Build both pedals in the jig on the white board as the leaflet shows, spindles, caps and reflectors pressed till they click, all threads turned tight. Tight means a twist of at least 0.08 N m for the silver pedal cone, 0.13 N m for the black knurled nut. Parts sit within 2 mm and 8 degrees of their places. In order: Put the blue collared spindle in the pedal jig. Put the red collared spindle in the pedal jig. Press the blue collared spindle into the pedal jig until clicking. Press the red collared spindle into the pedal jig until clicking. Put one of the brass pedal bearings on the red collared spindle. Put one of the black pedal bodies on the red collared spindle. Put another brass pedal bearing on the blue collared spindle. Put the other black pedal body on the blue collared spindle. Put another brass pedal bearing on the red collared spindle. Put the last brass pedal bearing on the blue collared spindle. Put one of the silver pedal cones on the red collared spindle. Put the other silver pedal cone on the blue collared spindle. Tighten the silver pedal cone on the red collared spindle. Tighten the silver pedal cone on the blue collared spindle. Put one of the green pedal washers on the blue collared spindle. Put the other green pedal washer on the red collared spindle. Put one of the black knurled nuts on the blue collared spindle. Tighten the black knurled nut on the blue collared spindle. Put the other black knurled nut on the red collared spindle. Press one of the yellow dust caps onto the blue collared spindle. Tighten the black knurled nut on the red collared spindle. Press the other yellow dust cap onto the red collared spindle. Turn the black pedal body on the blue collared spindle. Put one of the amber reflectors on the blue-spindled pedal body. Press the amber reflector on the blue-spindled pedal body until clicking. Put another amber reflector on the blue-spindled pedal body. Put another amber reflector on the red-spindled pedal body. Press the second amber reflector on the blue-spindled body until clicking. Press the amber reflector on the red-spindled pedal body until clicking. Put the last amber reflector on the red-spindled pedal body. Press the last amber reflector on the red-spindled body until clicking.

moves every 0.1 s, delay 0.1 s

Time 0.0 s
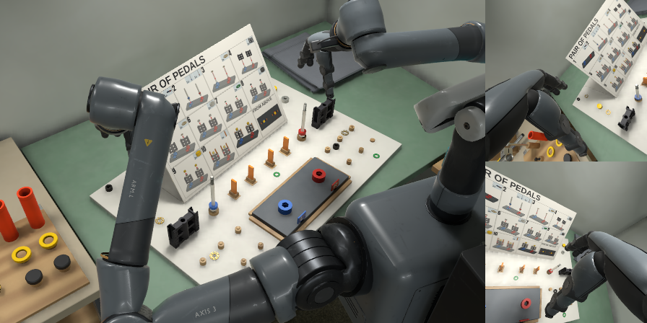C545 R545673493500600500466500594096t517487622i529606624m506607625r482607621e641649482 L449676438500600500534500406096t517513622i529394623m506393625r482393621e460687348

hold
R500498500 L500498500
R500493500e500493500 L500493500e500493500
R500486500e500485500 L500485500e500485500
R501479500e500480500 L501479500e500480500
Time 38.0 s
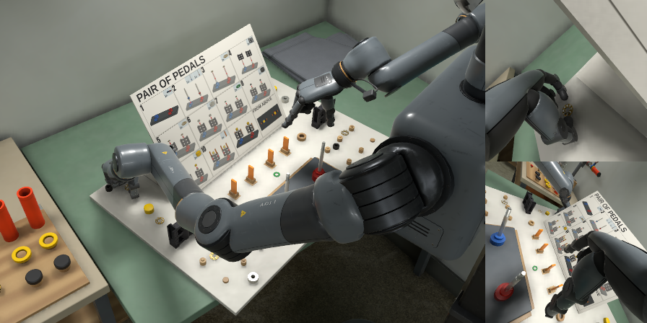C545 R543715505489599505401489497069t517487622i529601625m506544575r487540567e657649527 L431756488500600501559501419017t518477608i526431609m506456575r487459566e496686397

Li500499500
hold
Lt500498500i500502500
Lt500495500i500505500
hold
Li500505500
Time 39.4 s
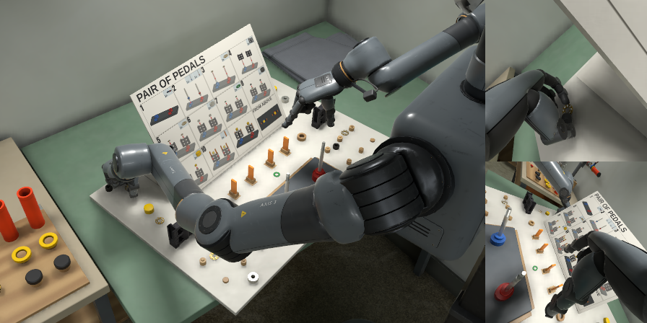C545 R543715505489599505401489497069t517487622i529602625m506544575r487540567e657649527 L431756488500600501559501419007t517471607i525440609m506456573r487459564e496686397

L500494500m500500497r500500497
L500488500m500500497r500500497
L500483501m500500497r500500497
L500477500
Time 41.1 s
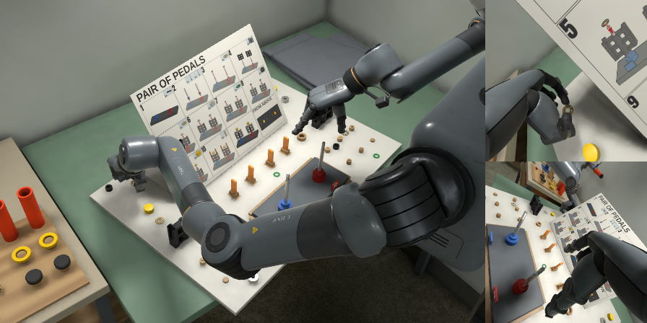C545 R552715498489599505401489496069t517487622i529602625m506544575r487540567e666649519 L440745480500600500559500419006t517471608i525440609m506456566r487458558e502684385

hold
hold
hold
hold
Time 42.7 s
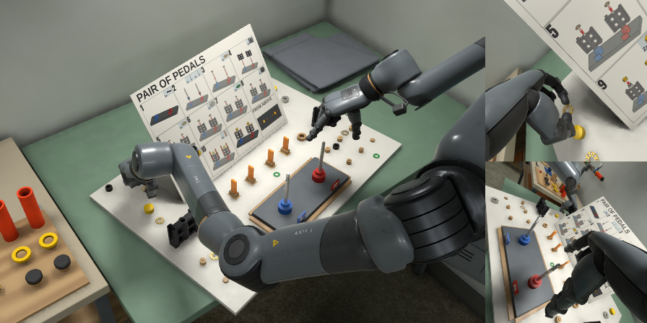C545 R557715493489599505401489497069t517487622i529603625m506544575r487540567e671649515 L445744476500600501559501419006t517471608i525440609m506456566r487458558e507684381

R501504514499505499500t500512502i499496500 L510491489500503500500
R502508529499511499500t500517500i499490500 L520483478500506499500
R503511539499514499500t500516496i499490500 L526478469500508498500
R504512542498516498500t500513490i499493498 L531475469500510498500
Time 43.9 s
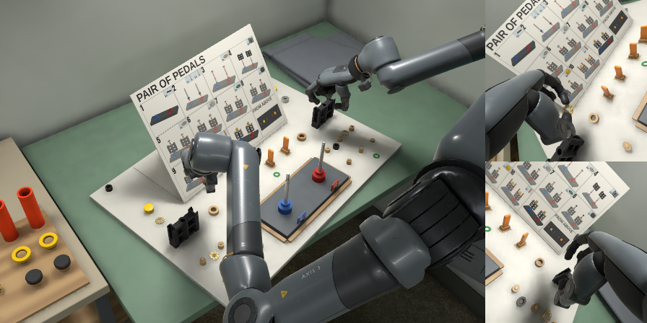C545 R561728538498600501414497552021t518521607i526574609m506544575r487540567e669655515 L486725465503600501538500407006t517471608i525440609m506456566r487458558e509687353

R502509532500511499500t500499500i500499500m500500501r500500499 L548491520500503499500
R502507524500509499500t500501500i500498500m500500499e493504502 L549491520499503499500
R501503513m500500501r500500501 L549492519499503499500
Ri500498500 L549492520500503499500
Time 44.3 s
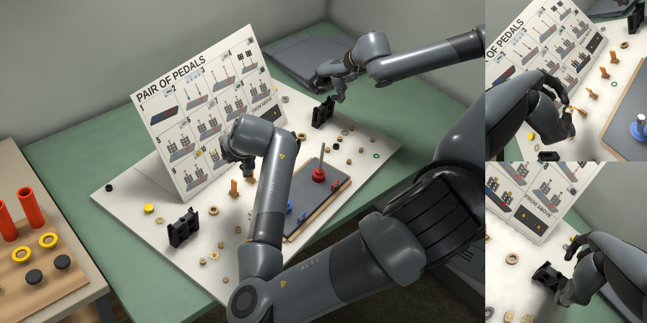C545 R562732552500600500425500566020t518521607i526572609m506544575r487540566e665658516 L508721473504600500534499406006t517471608i525440609m506456566r487458558e511690361

Ri500500501 L548492520
Ri500501500 L548491519500502499500
Rt500499500i500501500 L549492519500503499500
L548492520501503500500
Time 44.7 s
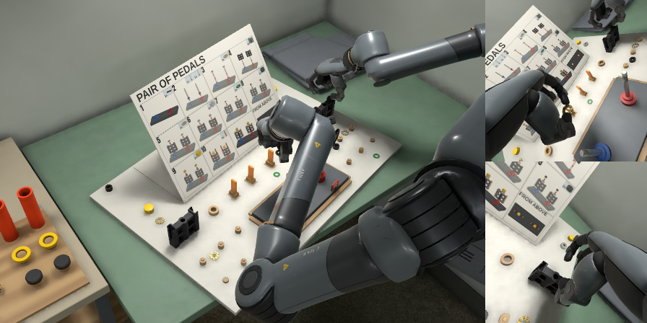C545 R562732553500600500426500567018t518522607i526571609m506544575r487540567e665658516 L529717481506600500531498405006t517471608i525440609m506456566r487458558e514694372

L545492519500503500500
L542494517500503499500
L530502512500503499500
L517510507500504499500
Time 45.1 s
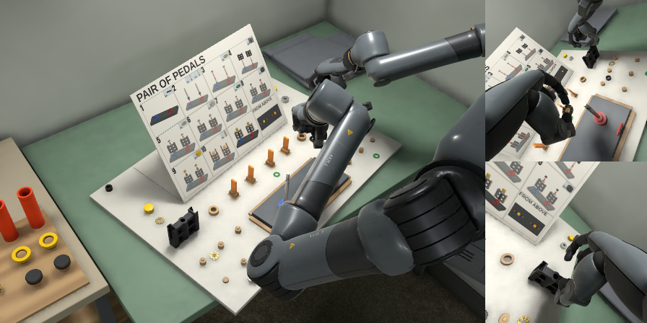C545 R562732553500600500426500567019t518521607i526571609m506544575r487540567e665658516 L549714489506600500527498404006t517471608i525440609m506456566r487458558e519695386

L507508503
R500500500500501500500 L502503500
R500500500
hold
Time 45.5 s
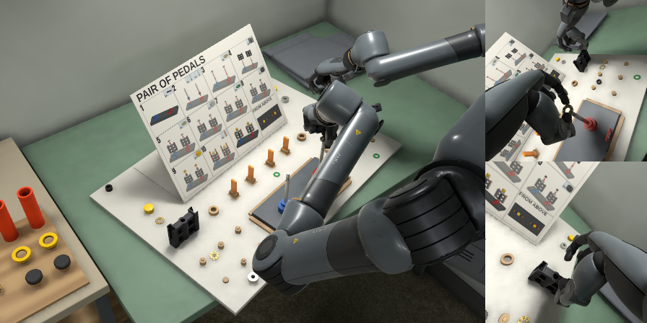C545 R562732553500600500426500567019t518521607i526571609m506544575r487540567e665658516 L554717491507600500523498403006t517471608i525440609m506456566r487458558e521696388

hold
hold
R499509500 L499501499505500498500
R499518500500499500500 L498502499508500496500
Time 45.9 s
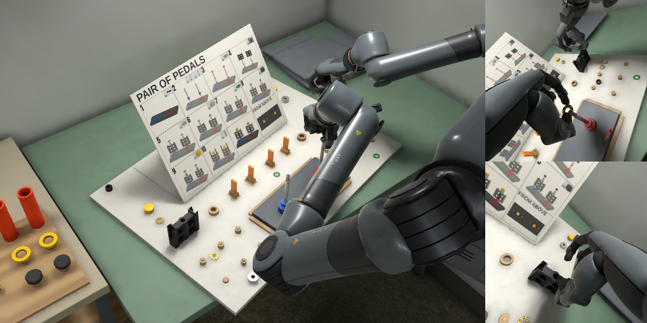C545 R562732554500600500426500568019t518521607i526571609m506544575r487540567e665658516 L554717491507600500523498403006t517471608i525440609m506456566r487458558e521696387

R500522499 L499503499506500497500
R500520500 L500503500
R500516500 L500505500
R500511500 L500507500
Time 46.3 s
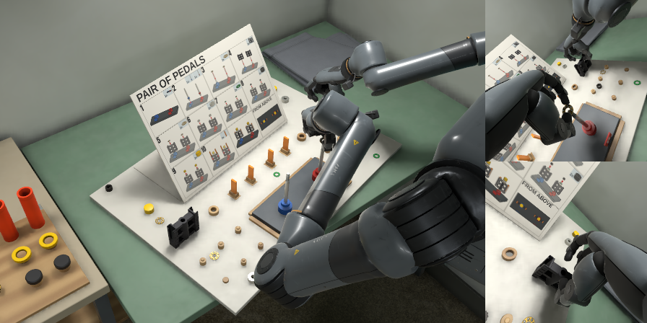C545 R562740554500600500426500567019t518521607i526571609m506544575r487540567e663663515 L553717491511599508523505403006t517471608i525440609m506456566r487458558e522698382

R500506499 L500509500e499500498
L500512499e499500497
L499517499
L499522500
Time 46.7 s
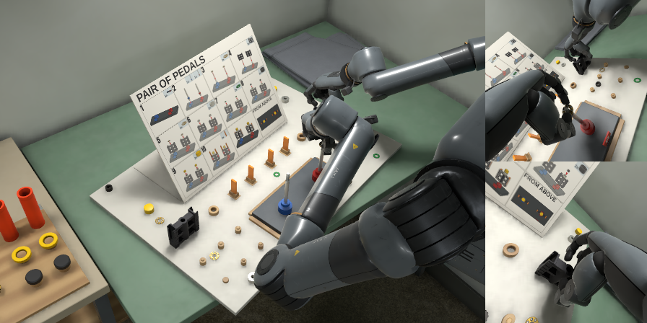C545 R562744553500600500426500567019t518521607i526571609m506544575r487540567e663666515 L554721491511599508523505403006t517471608i525440609m506456566r487458558e522699381

L500528500
L500530500
L500524499
L500516499
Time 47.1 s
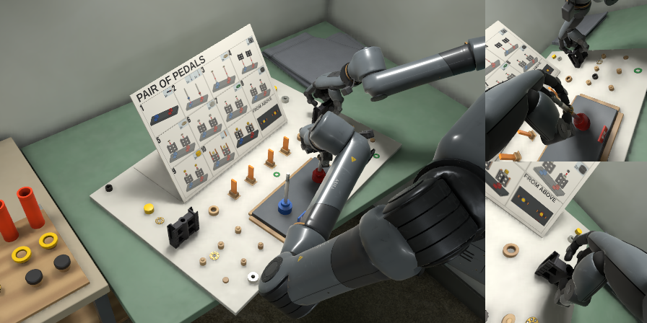C545 R562744553500600500426500567019t518521607i526571609m506544575r487540567e663665515 L553733491511599507523505403006t518471608i525440609m506456566r487458558e524701379

L500511499
L500509499
hold
R500500500
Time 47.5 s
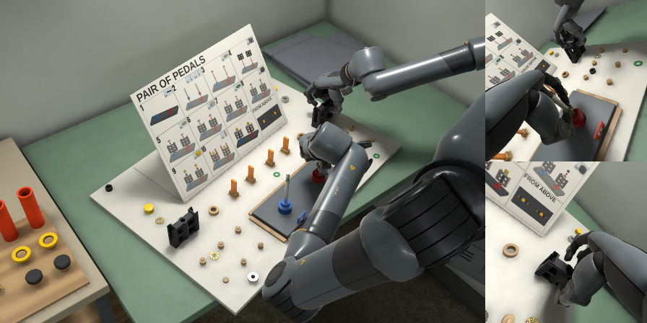C545 R562743553500600500426500567019t518521607i526571609m506544575r487540567e663665515 L554738491511599508523505403006t518471608i525440609m506456566r487458558e525702377

hold
hold
Rt500503500i500497500 Lt500497499i500503499m500500499
Rt500505500i500495500 L500500500t500499500i500501500
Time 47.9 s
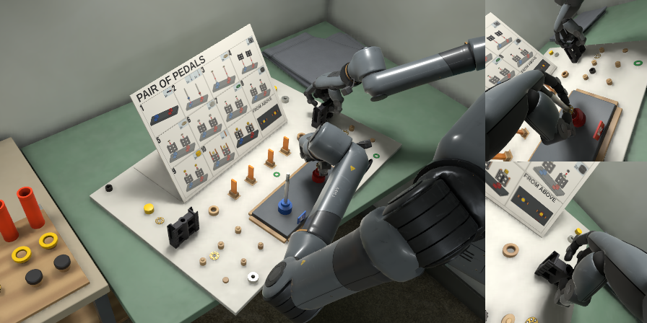C545 R562744554500600500426500567019t518521607i526571609m506544575r487540567e663665515 L554738491511599508523505403006t518471608i525440609m506456566r487458558e525702377

Lt500501500i500499500m500500501
Ri500495500 L500499500t500502500i500498500m500500501
Rt500502500i500495500 L500498500t500503500i500497500
Ri500495500 L500494500t500507501i501491500m500500504r500501504
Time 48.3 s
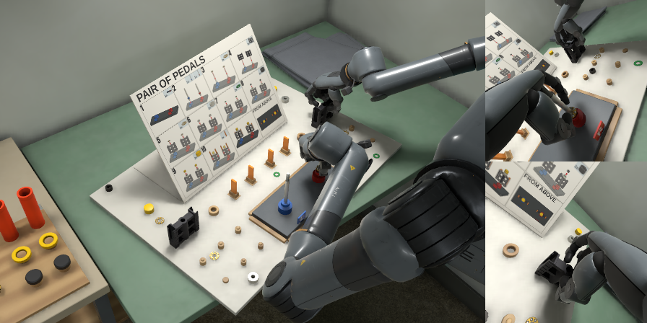C545 R562744553500600500426500567012t518526608i526566609m506544575r487540567e663665515 L554738491511599508523505403007t517472608i525439609m506456566r487458558e525702378

Rt500503500i500495500 L500480500500499500500t500505500m500500506r500501505
Rt500498500i500495500 L501465500m500500506r500501506
Ri500497500 L501455500499498501500m500500504r500500504e491490513
Rt500502499i500498499m500500499r500500499 L497451499499498501500m500500503r500500503
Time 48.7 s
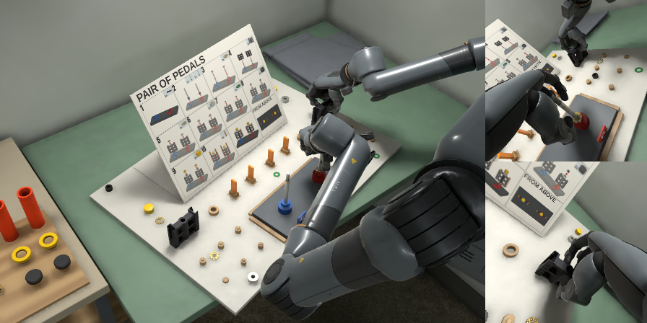C545 R562743553500600500426500567008t518527608i525560609m506544575r487540567e663665515 L554730491511599508524505403017t517478608i526431609m506456572r487460563e524701379

Rt501508498i500497498m500500497r500500497 L485458494499498501500
Rt501510497i500495497 L471470487499497501500
Rt501507497i500494496m500500497r500500497 L461489482499497501500
R500499500t501508498i500492496m500500497r500500497 L455503480499497501500
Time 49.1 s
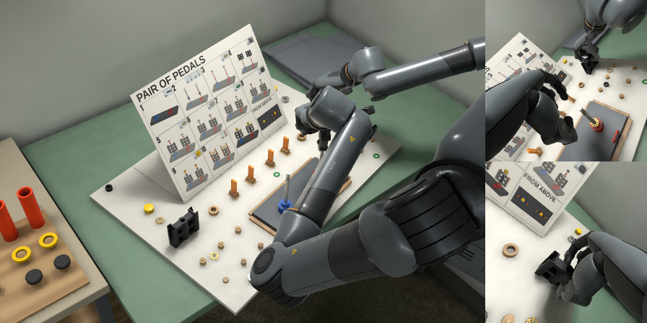C545 R562744554500600500426500567007t517528607i525560609m506544572r487540564e663665515 L547713488509599507528504404018t517478608i526430609m506456575r487460566e519697381

R500496500m500500497r500500497 L453511479499497501500
R500491500m500500497r500500497 L454513479499497501500
R500486500m500500497r500500497 L455513477499497501500
R500482500 L457512474499497501500
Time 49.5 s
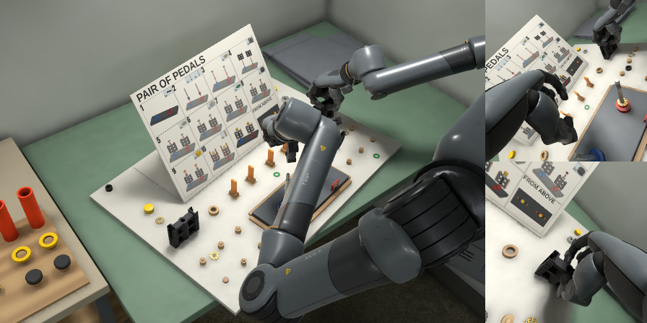C545 R562742554500600500426500567006t517529607i525560609m506544569r487540561e663664515 L527716480507600506532503405018t517478608i526430609m506456575r487460566e515695368

R500476500m500500497r500501498 L459512470499497501500
R500474500 L462513467499498502500e496489464
R500483499 L466513463499498502500
R500494499i499491495m500501498r500501499 L470513460499498501500
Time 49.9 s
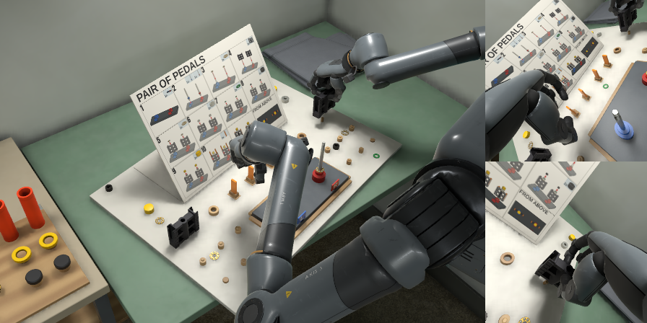C545 R562733554500600501426500567006t517529607i525560609m506544565r487541558e665659516 L509722467505600505535502407018t517478608i526430609m506456575r487460566e513691353

R501499500 L473512458499498500500
L474513456499498501500
L476514455499497501500
L478516457499497501500
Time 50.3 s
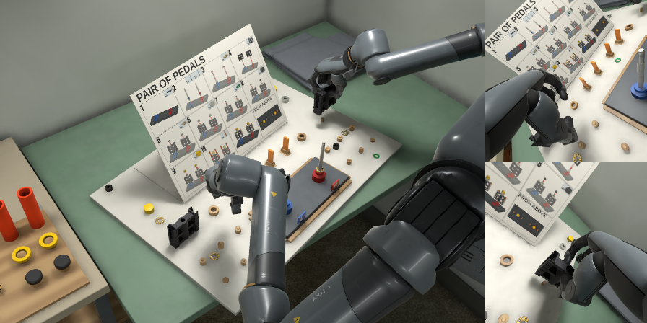C545 R562731554500600500426500567007t517529607i525560609m506545563r487542557e665658516 L496728450504600504538502408018t517478608i526430609m506456575r487460566e515685336

L481524465499496501500
L487531475499496502500
L493531488498496502500
L498526497498496502500
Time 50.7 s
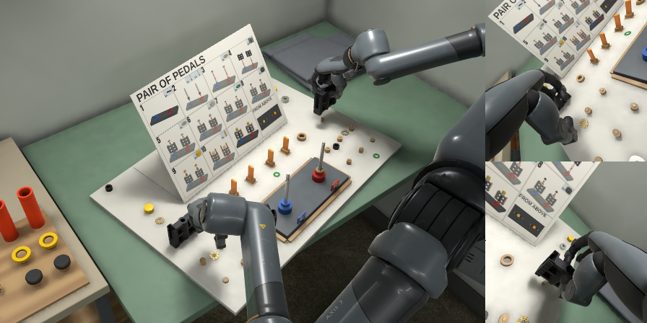C545 R562731553500600500426500567007t517529607i525560609m506545563r487542557e665658516 L488737435502600503543502410018t517478608i526430609m506456575r487460566e520681324

L500515500
L501506500
hold
hold
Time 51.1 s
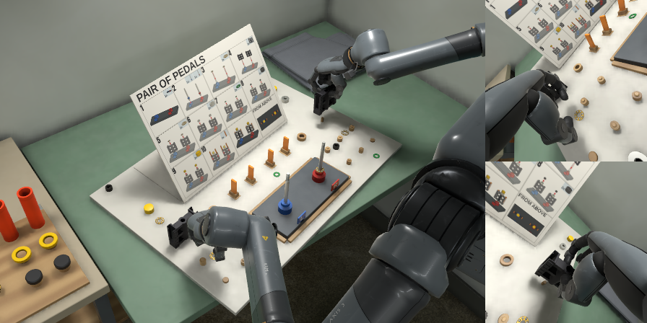C545 R562731554500600500426500567007t517529607i525560609m506545563r487542557e665658516 L488745434500600501546501411018t517478608i526430609m506456575r487460566e523685325

hold
hold
R492492490 L500508501
R484484478499499501500 L501517501
R478479470499498501500e491497504 L500521500
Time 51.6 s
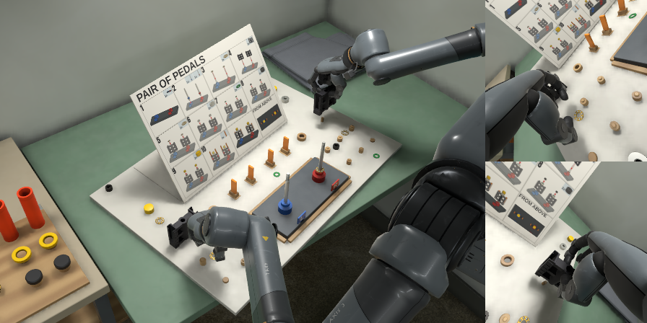C545 R561730552500600500426500567007t517529607i525560609m506545563r487542557e665658516 L488746434500600501546501411018t517478608i526430609m506456575r487460566e523686326

R476477467499498501500 L500520499
R479476464499498501500 L500516499
R484477461499498501500 L500512499500499500500
R490478458499498501500 L501506500
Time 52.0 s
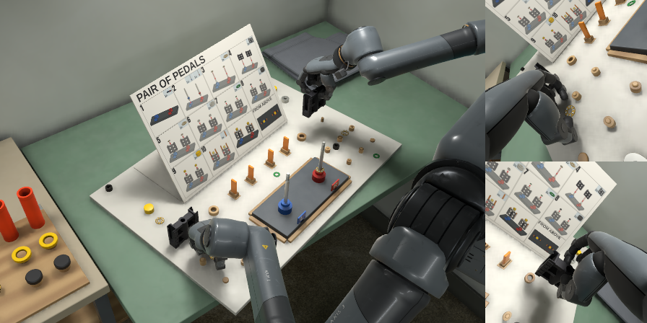C545 R551721538498600499424499565007t517529607i525560609m506545563r487542557e661658518 L488754434501600501546501411018t517478608i526430609m506456575r487460566e525689328

R495479457
R500480455498499500500
R503482455498499500500
R506483455499499501500
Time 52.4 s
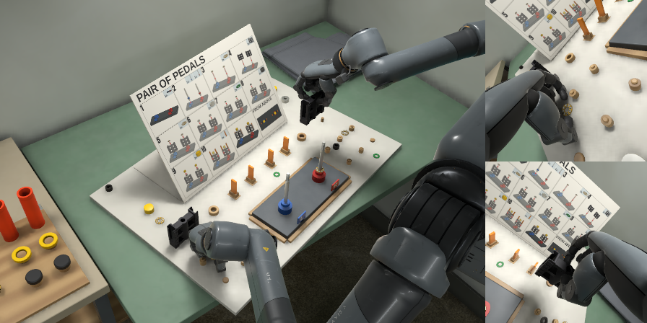C545 R549711519497600497423499563007t517529607i525560609m506545563r487542557e659658518 L488756434501600501547501412018t517478608i526430609m506456575r487460566e526690328

R507485457499498501500e497499500 Li500499500
R506489466e497499501
R504492477
R502494480499499499500e495511499
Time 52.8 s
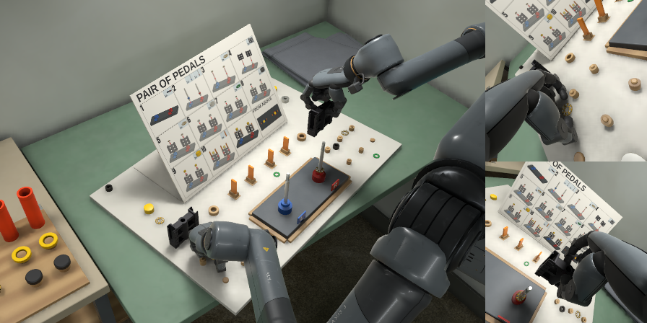C545 R551705502496600497422499562007t517529607i525560609m506545563r487542557e659658518 L488756434501600501547501412018t517478608i526430609m506456575r487460566e526690328

R501494480499498500500e494555482
R503499485499499500500e497574470
R505508491e501550474
R503509493
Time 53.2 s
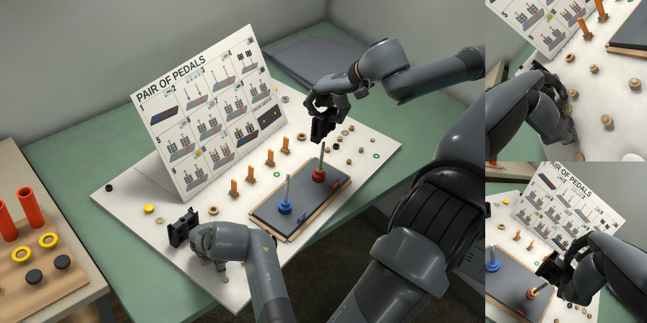C545 R552703494496600495421500561007t517529607i525560609m506545563r487542557e657677512 L488756434501600501547501412018t517478607i526430609m506456575r487460566e526690328

R501505496500500500500
hold
hold
hold
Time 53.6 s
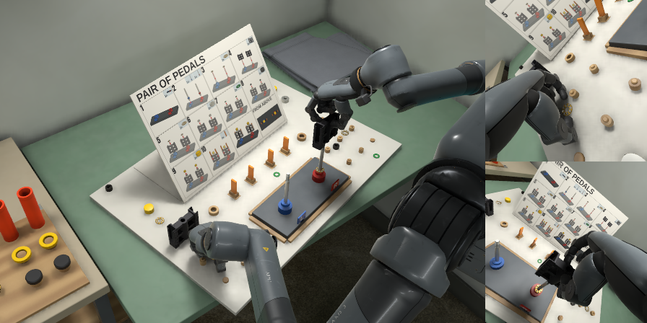C545 R553706492496600495421500561007t517529607i525560609m506545563r487542557e658681509 L488756434501600501547501412018t517478607i526430609m506456575r487460566e526690328

Lt500495500i500505500
hold
hold
Li500505500
Lt500499500
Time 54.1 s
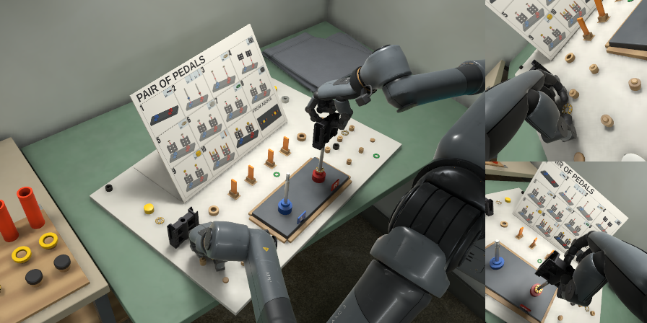C545 R553706492496600495421500561007t517529607i525560609m506545563r487542557e658681509 L488756434501600501547501412011t517473608i526435609m506456575r487460566e526690328

Lt500498500i500505500
Lt500497500i500505500
Lt500501500i500501500
Lt500498499i500502499m500500499r500500499
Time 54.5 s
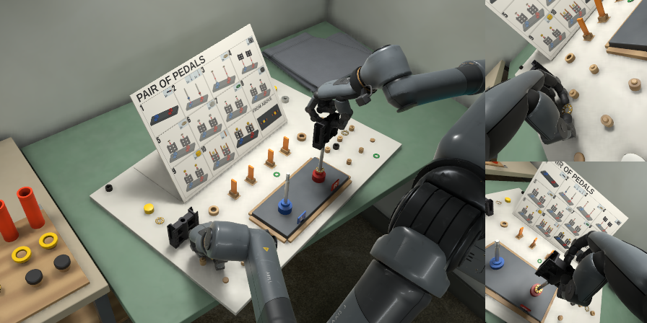C545 R553706492496600495421500561007t517529607i525560609m506545563r487542557e658681509 L488755434501600501547501412008t517472608i525439609m506456575r487460566e526690328

Li500502498m500500497r500500497
L500498500t501495498i500503498
L500494500t501496499i500504499m500500497r500500497
L500489500m500500497r500500497
L500484500i500503499m500500497r500500497
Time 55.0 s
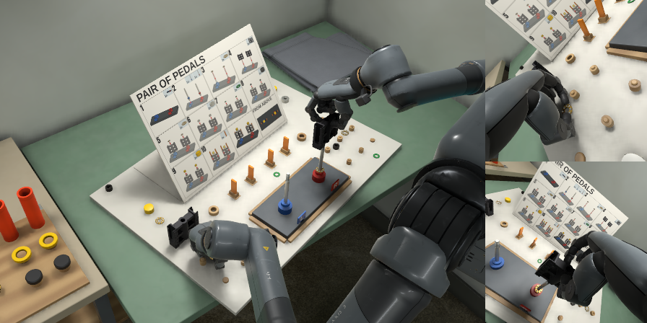C545 R553706492496600495421500561007t517529607i525560609m506545563r487542557e658681509 L488754434501600501547501412007t517471607i525439609m506456572r487460563e526690328

L500479500t501498499i500502499m500500497r500499498
L500474500
L500478500
hold
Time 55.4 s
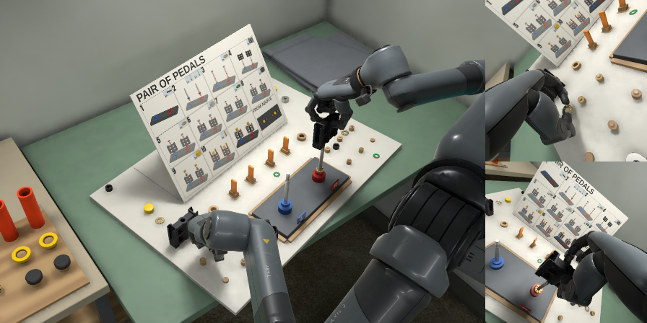C545 R553706492496600495421500561007t517529607i525560609m506545563r487542557e658681509 L488746434500600501547501412007t517471608i525439609m506456568r487459560e524686326

hold
L500500500
hold
L504493503501501500500
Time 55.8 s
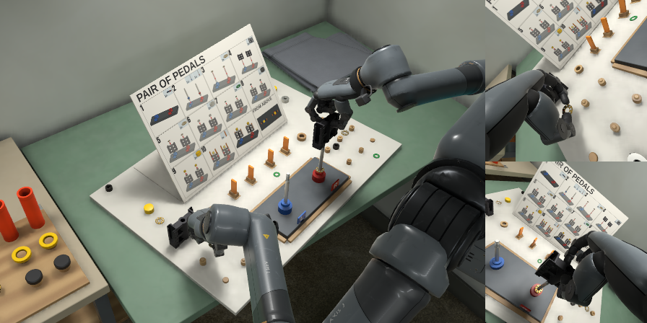C545 R553706492496600495421500561007t517529607i525560609m506545563r487542557e658681509 L488743434501600501547501412007t517471607i525439609m506456568r487459560e523685326

L510482507501503500500
L519476514501505500500
L529476521501505500500
L534478526502505500500
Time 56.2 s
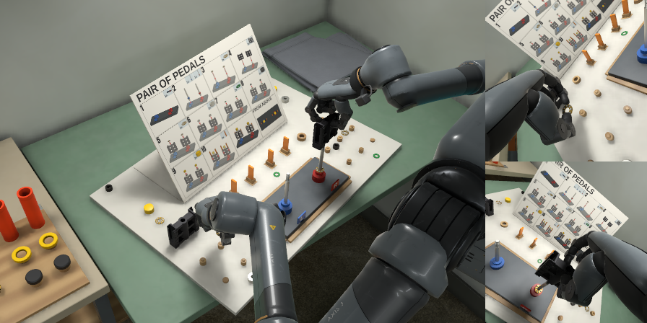C545 R553706492496600495421500561007t517529607i525560609m506545563r487542557e658681509 L494736438500600503543502410007t517471607i525439609m506456568r487459560e522684326

L535478527502505500500e494508516
L535479526502505500500
L535478526502506500500
L535478527501506500500
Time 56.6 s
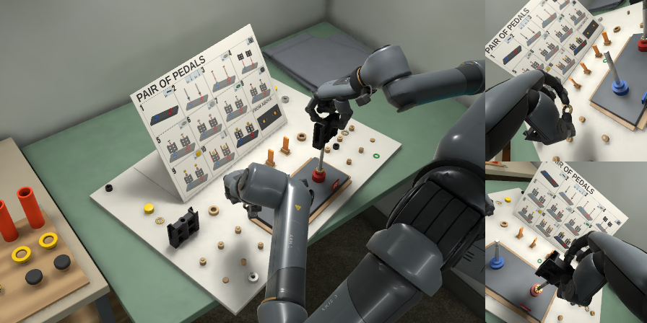C545 R553706492496600495421500561007t517529607i525560609m506545563r487542557e658681509 L509726449500600506536505407007t517471607i525439609m506456568r487459560e520688333

L535478527501505500500
L534479525502505499500
L532481523502505499500
L525490518502505500500
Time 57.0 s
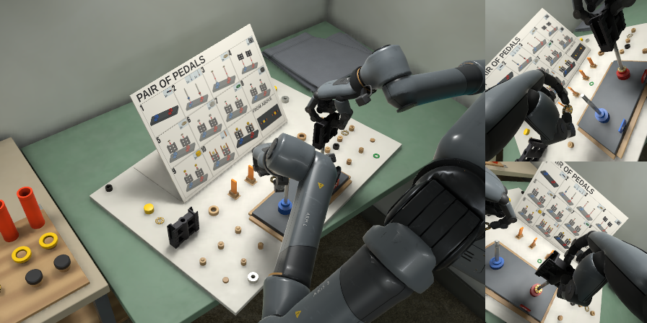C545 R553706492496600495421500561007t517529607i525560609m506545563r487542557e658681509 L524717460501600508528507404007t517471607i525439609m506456568r487459560e518693345

L516502512502504500500
L508506506501503500500
L502504502
L500501500
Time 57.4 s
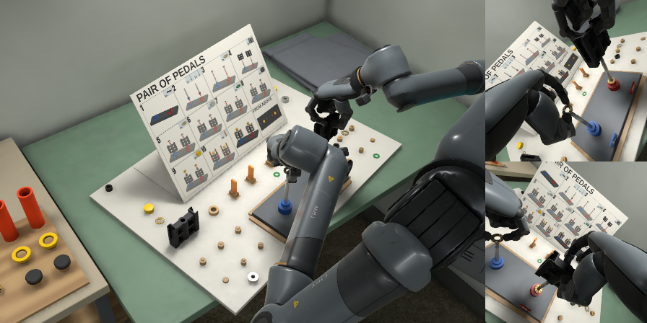C545 R553706492496600495421500561007t517529607i525560609m506545563r487542557e658681509 L530716465501600510523509403007t517471607i525439609m506456568r487459560e518695351

hold
hold
Rt502506498i499490494r500501499 L500500499
L499501499499500500500
L499502499
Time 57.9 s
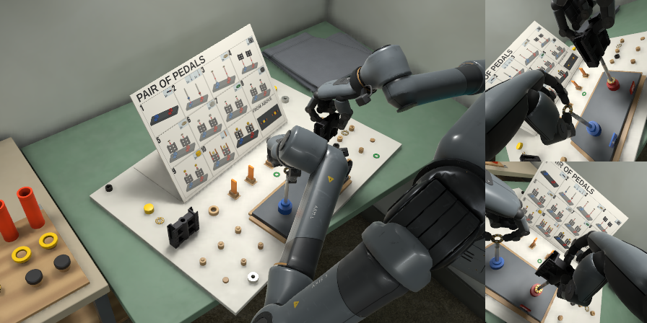C545 R553706492496600495421500561007t517529608i525560609m506545563r486542557e658681509 L530717465501600510523509403007t517471607i525439609m506456568r487459560e518695351

L499503499
L500505500
L500506500
L500508500
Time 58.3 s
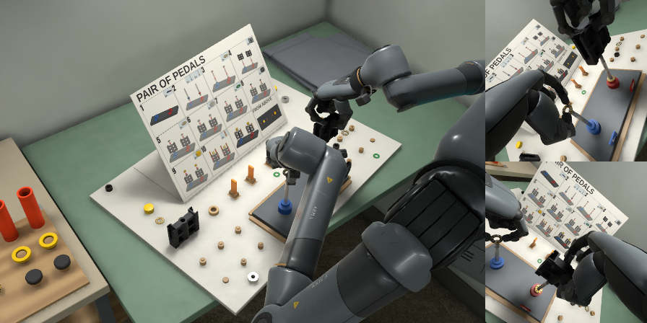C545 R553706492496600495421500561007t518529608i525559609m506545563r486543556e658681509 L530718465501600509523508403007t517471607i525439609m506456568r487459560e518695351

L500510499
L500515499t500499500m500500501r500500501
L500520500
L500526500
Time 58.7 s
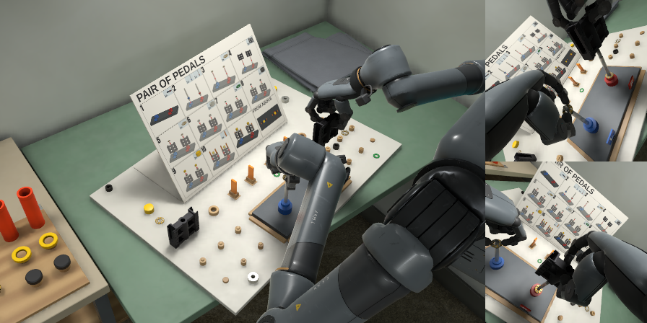C545 R553706492496600495421500561007t518529608i525559609m506545563r486543556e658681509 L530723465501600509523508403007t517471607i525439609m506456568r487459560e519696349

L500530499t500498499i500503499
L500527499
L500519499t500497499
L500512499
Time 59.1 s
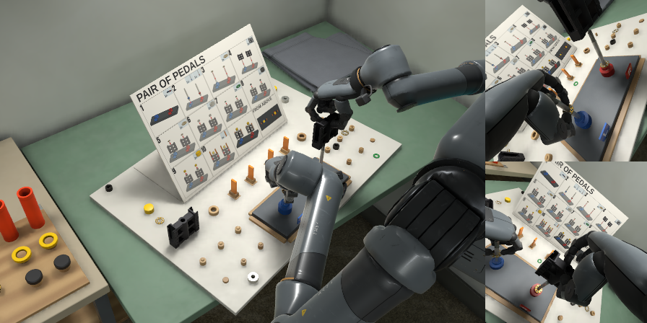C545 R553706492496600495421500561007t518529608i525559609m506545563r486543556e658681509 L530734465501600509523508403006t517470607i525440609m506456569r487459561e523698348

L500509499i500504498m500500499r500500499
L500507499
Lt501497499i500505498m500500498r500499498
Lm500500498
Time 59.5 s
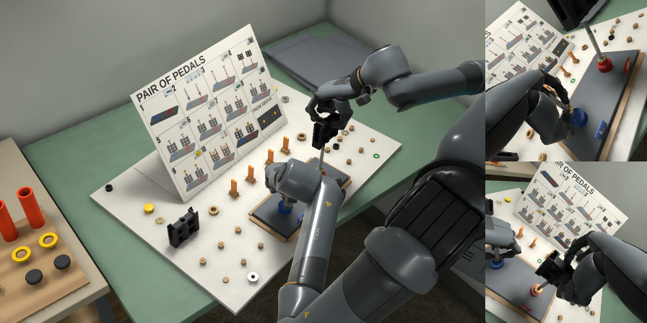C545 R553706492496600495421500561007t518529608i525559609m506545563r486543556e658681509 L530738465501600509523509403006t517470607i525440609m506456568r487459560e524699347

Lr500500498
Lr500500499
Lt500498499i500502499
L499502499t499500500i500499500m500500501r500500501
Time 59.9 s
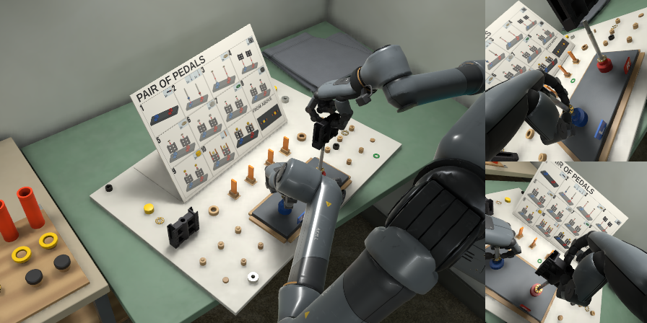C545 R553706492496600495421500561007t518529608i525559609m506545563r486543556e658681509 L530738465501600509523509403006t517471608i525440609m506456566r487458558e524699347

L499501499t500501500
Lt500502500i500498500
L500500499t501505500i501494500m500500502r500501502
L500498499t500509500i501490500m500500505r500501505
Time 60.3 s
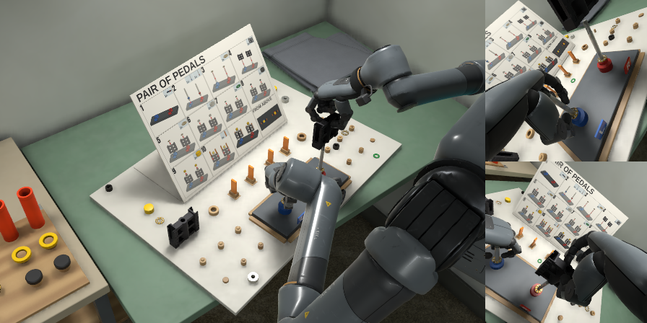C545 R553706492496600495421500561007t518529608i525559609m506545563r486543556e658681509 L530738465501600509523508403008t517472607i525438609m506456567r487458559e524699347

L500487500t500506501m500500506r500501505
L500471501t500503500m500500505r500501505e489493504
L498458500m500500503e485489506
L494453499500499500500e484488506
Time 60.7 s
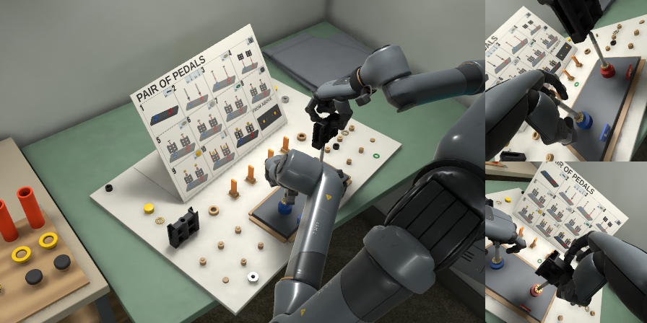C545 R553706492496600495421500561007t518529608i525559609m506545563r486543556e658681509 L530730465501600509523508403019t517478608i526429609m506456573r487460565e522698348

L482466495499495500500m500500501
L466490490498490500500
L454506486498486499500
L450513485499485499500
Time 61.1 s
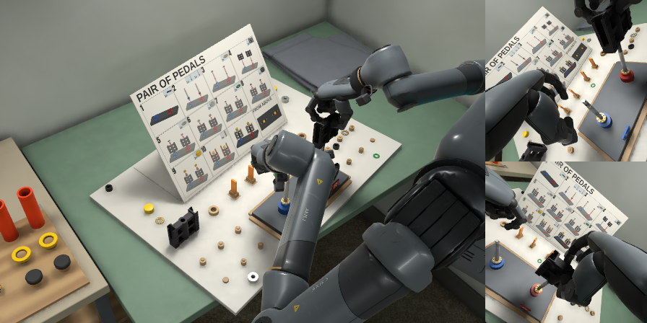C545 R553706492496600495421500561007t518529608i525559609m506545563r486543556e658681509 L519720462501600507533507406019t517478607i526429609m506456575r487460566e517694348

L449514485499485500500
L449513485498485500500
Rt500506499 L450512485498486500500
L450512485498486500500
